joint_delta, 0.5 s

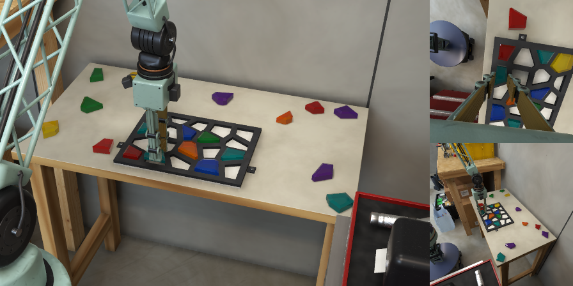R joints 8 38 123 0 19 81, 651 -90 907, 0 0 -100, 100 1 0, 36. Torso joints 161. Camera -609 -572 1935, 77 20 -60, 27 -96 2

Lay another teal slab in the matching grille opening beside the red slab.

R500504500501496498487
